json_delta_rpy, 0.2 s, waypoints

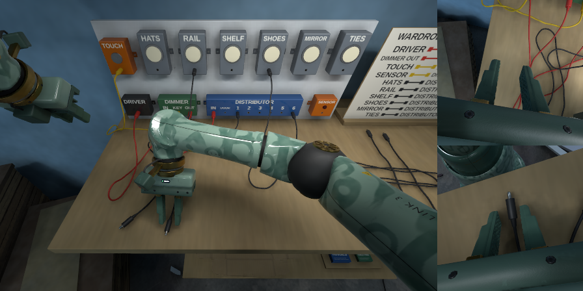R 364 115 19, -50 4 -86, 8 100 1, 26. L 510 317 205, 52 0 -86, 0 -100 0, 27. Base. Head 0 45. Camera 158 0 468, 71 0 -71, 0 -100 0

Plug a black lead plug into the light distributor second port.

{"right": {"position": {"x": -4.0, "y": 2.1, "z": -3.1}, "rotation": {"roll": 0.0, "pitch": 0.0, "yaw": -0.1}}, "left": {"position": {"x": 0.0, "y": -0.2, "z": 0.0}}}
